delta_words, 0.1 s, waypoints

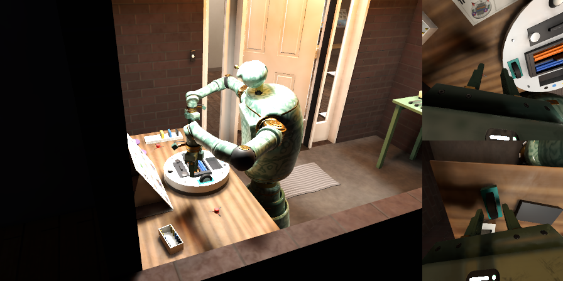R -102 957 1891, -1 100 0, 61 0 -79, 42. L -58 844 1217, 1 100 0, 27 0 96, 38. Base. Camera 1022, 1 49 87, 100 -3 0

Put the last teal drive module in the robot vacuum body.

R down 21 tipaway 0 L left 1 ccw 1 B500500500
